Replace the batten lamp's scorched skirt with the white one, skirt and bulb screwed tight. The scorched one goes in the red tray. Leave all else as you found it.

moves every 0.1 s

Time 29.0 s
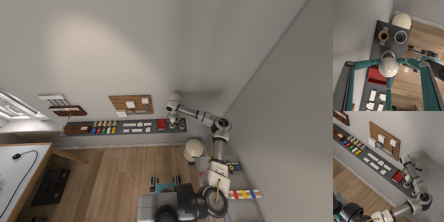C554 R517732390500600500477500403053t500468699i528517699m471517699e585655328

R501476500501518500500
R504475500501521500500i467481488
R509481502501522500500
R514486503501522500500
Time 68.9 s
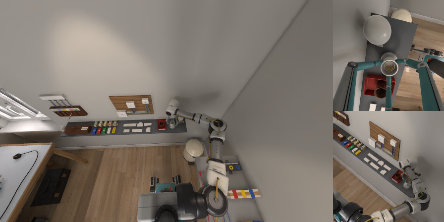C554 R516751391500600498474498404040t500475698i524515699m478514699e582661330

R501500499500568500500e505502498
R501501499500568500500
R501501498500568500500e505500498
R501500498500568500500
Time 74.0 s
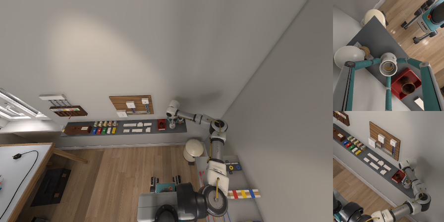C554 R517752390500600500411500455056t500466699i529517700m471517700e584662329

R499499499500430499500e499499500
R499499499500430499500
R499498499500431500500
R499498499500431500500e500499500
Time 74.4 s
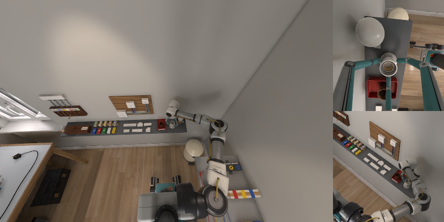C554 R517751390500600500471500404056t500466699i529517700m471517700e584661329

R499498499500431500500
R499499499500434500500
R499498499500452500500
hold
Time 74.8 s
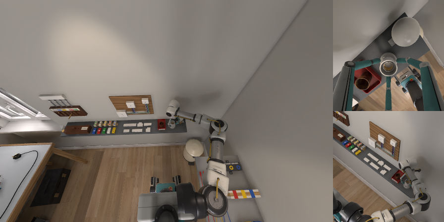C554 R517751390500600499543499410056t500466699i529517700m471517700e583661329

hold
hold
hold
hold
Rt500505500i496497500m505497500
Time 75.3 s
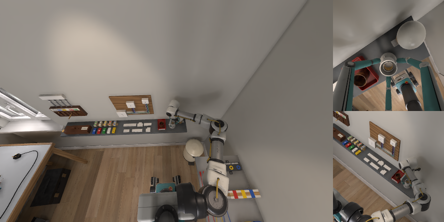C554 R517751390500600500550500414055t500466699i529517700m471517700e584661329

hold
Rt500505500i496497500m505497500
Rt500505500i495497500m505497500
Rt500505500m501499500
Rt500501500i498499500m502499500
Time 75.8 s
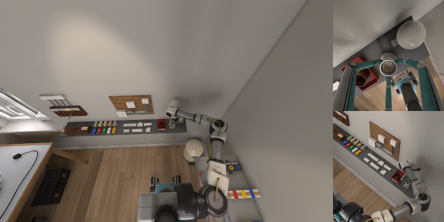C554 R517751390500600500550500414043t500472700i524514700m475514700e584661329

Rt500510497i487493496m514492496
Rt500520493i475486490m527484490
Rt500527491i467481486m535480485
hold
R499498498501512500500e499497501
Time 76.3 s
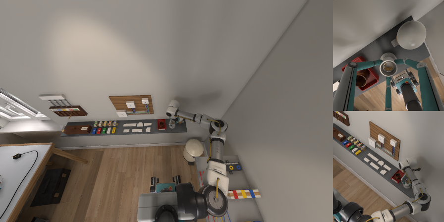C554 R517751390500600499550499413039t500474699i523513699m477513699e584661329

R499498498501534500500t500525492
R499498498500554500500i467482487m533481486
R500498499500565500500e500501500
R499498499500569500500
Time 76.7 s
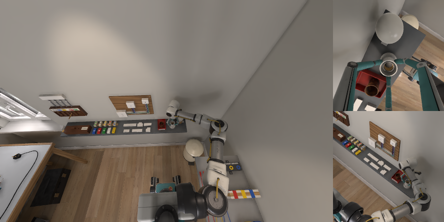C554 R517751390500600500493500400039t500474699i523512699m477514699e584661329

R499498498500570500500
R499498498500570500500e500501500
R499498498500570500500
R499498498500570500500i466483487m533480486
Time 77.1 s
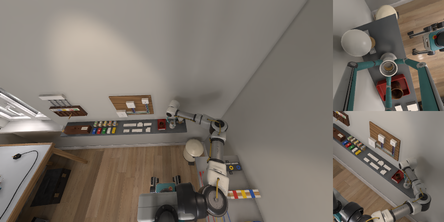C554 R517751390500600500422500437039t500474699i523512699m477513699e584661329

R499498498500571500500e500501500
R499498499500571500500
R499498499500571500500
R499498499500570500500e500502500
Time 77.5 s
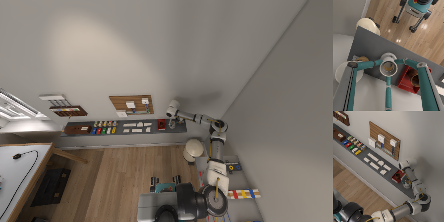C554 R517752390500600500401500514039t500474699i523513699m477513699e584662329

R499498499500570500500
R499498499500570500500e497500502
R499498499500571500500
R499498499500571500500
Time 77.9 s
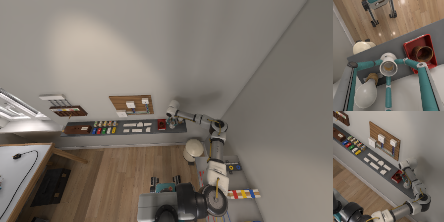C554 R517752390500600500434500576039t500474699i523513699m477513699e584662329

R499498499500571500500e500502500
R499498499500570500500
R499498499500570500500
R499498499500570500500e498501501
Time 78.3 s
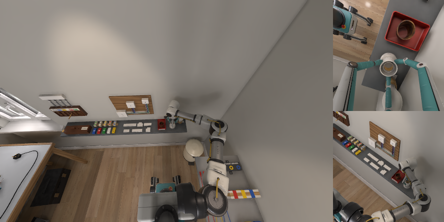C554 R517752390500600500510500599039t500474699i523513699m477513699e584663329

R499498499500571500500
R499498499500571500500
R499498499500571500500e500502500
R499498499500570500500
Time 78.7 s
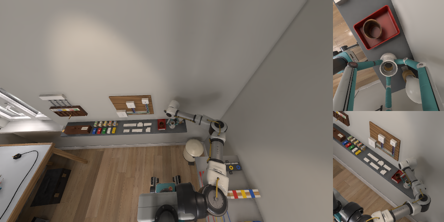C554 R517752390500600500580500560039t500474699i523513699m477513699e584664329

R499498499500570500500
R499498499500558500500e501502499
R500498499500537500500
hold
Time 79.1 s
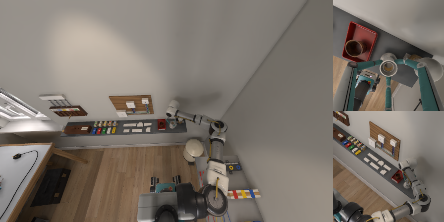C554 R517752390500600500600500496039t500474699i523513699m477513699e584664329

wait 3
R499497499t500519495i474487491m526486491
Rt500506499i491496498m509495498
R499497499500497500500t500499500i501500500m499500500
R499497498500491500500t500499500i501500500m499500500
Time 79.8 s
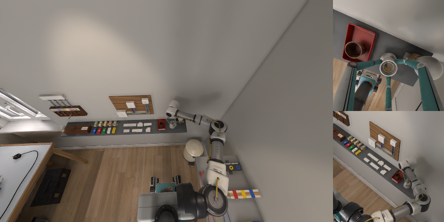C554 R517752390500600500600500492042t500473699i524514700m476514700e584664329

R499497498500472500500t500499500i501501500m499501500
R499498498500453500500t500499500i502501500m499501500e500498500
R499499499500438500500t500495500i505503500m496503500
R499499499500432500500t500494500
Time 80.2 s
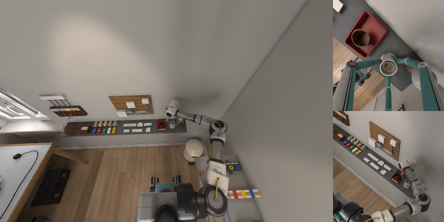C554 R517751390500600500593500536049t500470699i527516700m473515700e584663329

R499499499500430500500t500496500e501499499
R499499499500430500500
R500499499500430500500
R499499499500430500500e501498499
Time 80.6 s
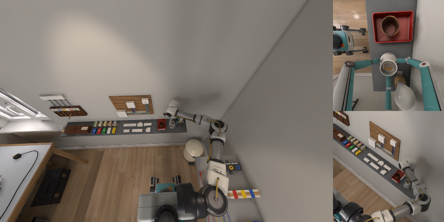C554 R517751390500600500538500592056t500466699i530517700m470517700e584663329

R499499499500430500500
R499499499500429500500
R499499499500429500500e498499501
R499499499500429500500
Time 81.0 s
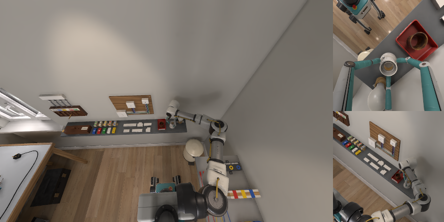C554 R517752390500600500458500591056t500466699i530517700m470517700e584662329

R499498499500430500500
R499499498500430500500e500499500
R499499498500430500500
R499499499501430500500
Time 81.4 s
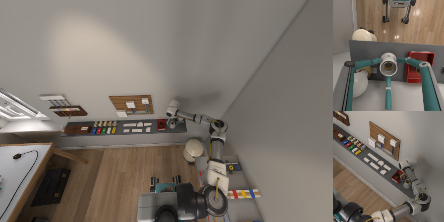C554 R517751390500600500409500541056t500466699i530517700m470517700e584662329

R499499499500430500500e499499500
R499499499500430500500
R499499499500429500500
R499499498500429500500e500499500
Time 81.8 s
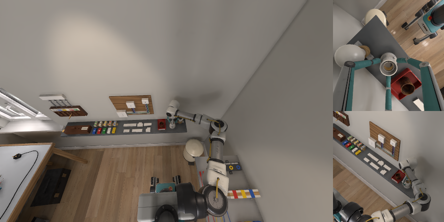C554 R517752390500600500412500452056t500466699i530517700m470517700e584662329

R499499498501429500500
R499499499501430500500
R499499499501430500500e499499501
R499499499500430500500
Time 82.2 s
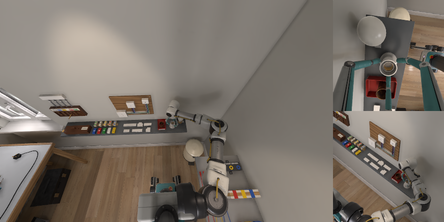C554 R517752390500600500475500403056t500466699i530517700m470517700e584661329

R499499499500430500500
R499498499500433500500e498500501
R499499499500452500500
hold
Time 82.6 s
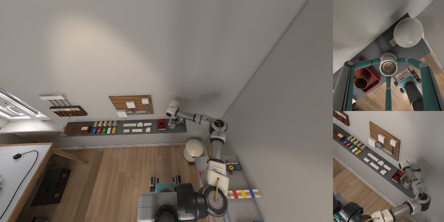C554 R517752390500600499548500412056t500466699i530517700m470517700e583661329

R499499499501491500500
hold
hold
hold
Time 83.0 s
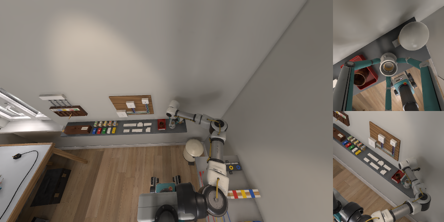C554 R517752390500600500555500416056t500466699i530517700m470517700e584661329

Rt500504501i496497500m505497500
hold
Rt500505500i496497500m505497500
Rt500506500i495498500m505497500
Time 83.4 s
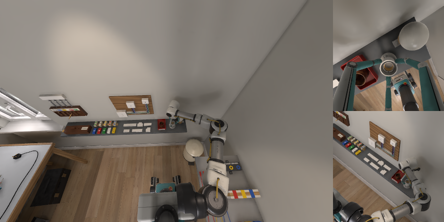C554 R517752390500600500555500416046t500470700i526515700m475514700e584661329

Rt500506500i495498500m505497500
Rt500501499i499500499m502499499
Rt500510497i487492496m514492495
Rt500520493i475485491m526485490
Rt500527491i466480487m534481486
Rm534481486
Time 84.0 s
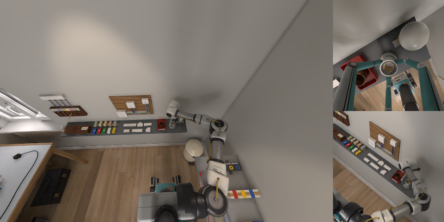C554 R517752390500600500555500416040t500474699i523514699m478513699e584661329

R500498499500512500500
R500497499500534500500
R500498499500554500500e500500500
R500498499500565500500
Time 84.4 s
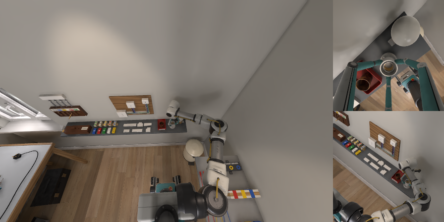C554 R517752390500600500527500404039t500475699i523514699m478513699e584661329

R500498498500569500500
R500498498500570500500e499501501
R500498498500570500500
R500498498500570500500
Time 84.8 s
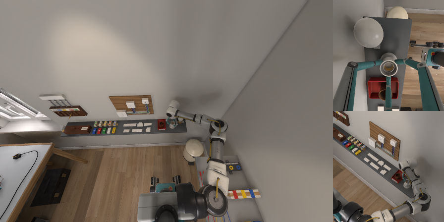C554 R517752390500600500449500414039t500475699i523514699m478513699e584661329

R499498498500570500500e500501500
R499498498500571500500
R499498498500571500500
R499498498500570500500e498501501
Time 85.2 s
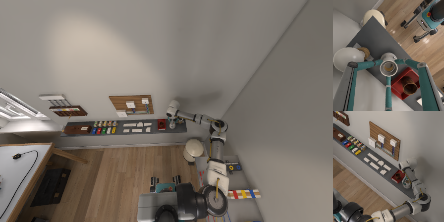C554 R517752390500600500402500478039t500475699i523514699m478513699e584662329

R499498498500570500500
R499498498500570500500
R499498498500570500500e500503500
R499498499500570500500
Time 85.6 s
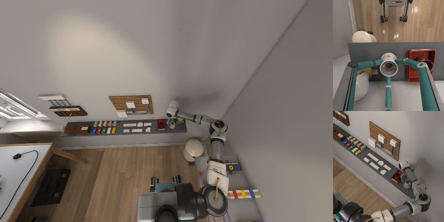C554 R517752390500600500417500556039t500475699i523514699m478513699e584663329

R499498499500571500500e498500501
R499498499500571500500
R499498499500571500500
R498498499500570500500e499502500
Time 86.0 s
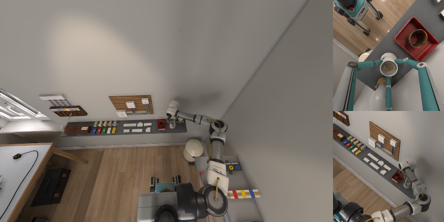C554 R517752390500600500485500599039t500475699i524514699m478513699e584663329

R498498499500570500500
R498498499500570500500
R499498499500570500500e500502500
R499498499500570500500
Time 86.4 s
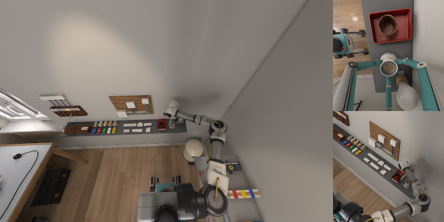C554 R517753390500600500553500585039t500475699i523514699m478513699e584664329

R499498499500566500500
R499498499500559500500e500501500
R499498500500549500500t500525492i465482486m530478486
R499498501500539500500
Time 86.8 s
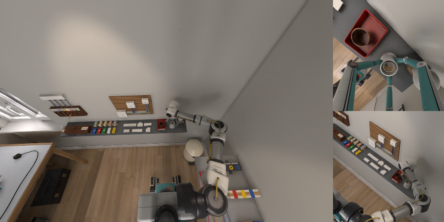C554 R517753390500600500596500527039t500475699i526511699m481515699e584664329

R499498501500527500500i462487486m527474487
R499497500500516500500i460490485m525470486
Ri459494486m523467486
Ri459496486m521465486
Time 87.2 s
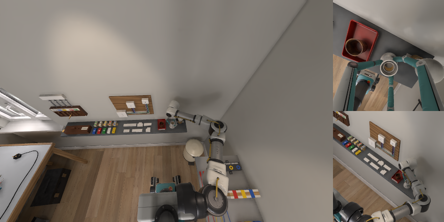C554 R516753390500600499600500498039t500475699i527506699m484520699e584665329

Ri458497486m521464486
Ri457498486m520462486
Rt500519495i469493490m520474490
Rt500506499i489500498m506491498
R500496500t500499500i501500500m499500500
R500495500t500499500i501501500m499500500
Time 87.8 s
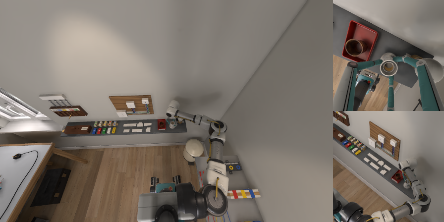C554 R517752390500600500600500497043t500473699i528506699m482521699e584664329

R500494499t500499500i501502500m498500500
R499488498501500500500t500499500i502502500
R499480498500496500500t500495500i504504500m493501500
R499472499500484500500t500488500i507509501m485502500
